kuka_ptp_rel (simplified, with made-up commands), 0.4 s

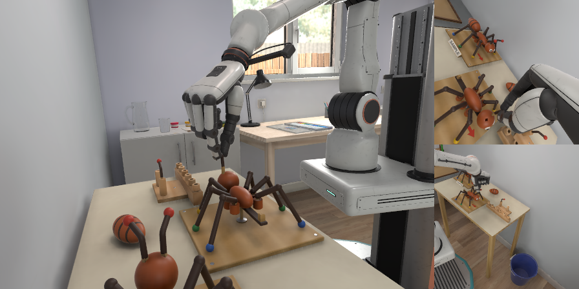R joints -18 -9 124 13 36 -47, 511 210 860, 3 -3 -100, 77 64 0, 0, tips 21 55 176, 23 77 178, 9 64 89, -14 61 80, -31 59 73. Torso joints 315. Base. Camera 582 763 992, -12 -97 -21, -99 13 -5

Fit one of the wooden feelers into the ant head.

PTP_REL {A1 -0.13, A2 0.09, A3 0.16, A4 0.11, A5 -0.31, A6 0.11}
